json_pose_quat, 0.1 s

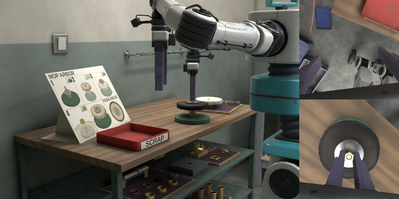R 524 -175 937, 0 0 -100, -49 87 0, 18. L 320 371 1075, 0 0 -100, 50 -87 0, 128. Base. Camera -359 1329 1227, 60 -79 -17, -80 -60 -1
{"right": {"position": [0.524, -0.175, 0.937], "rotation": [0.000, 0.251, -0.968, 0.000], "gripper": 0.018}, "left": {"position": [0.320, 0.371, 1.075], "rotation": [0.001, -0.966, -0.260, -0.001], "gripper": 0.128}, "base": [0.000, 0.000, 0.000]}

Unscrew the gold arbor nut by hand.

{"right": {"gripper": 0.029}}
